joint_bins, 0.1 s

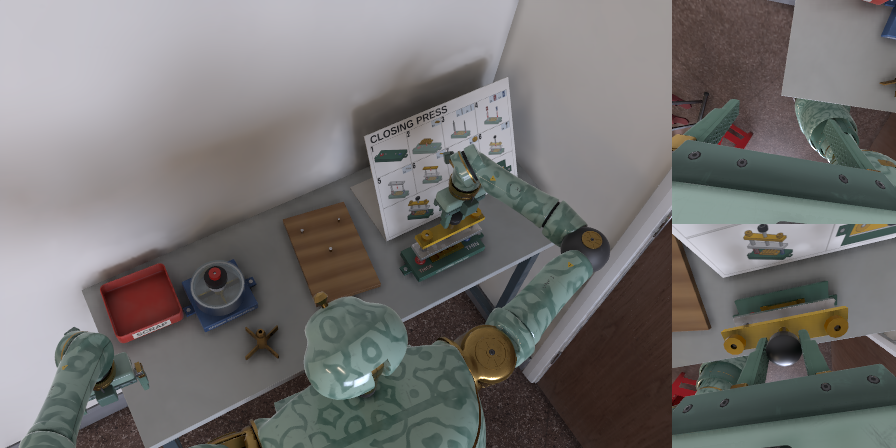R joints 114 75 -103 103 -122 109 166, 459 -433 163, 0 0 -100, 10 -100 0, 38. L joints 19 132 -15 130 143 -74 44, 335 399 231, 0 0 -100, 0 -100 0, 110. Torso joints 273. Base. Camera -220 235 1559, 47 -25 -85, -42 -91 3

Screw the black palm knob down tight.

128 128 128 128 128 128 128 119 128 128 128 128 128 128 128 255 128 128 128 128
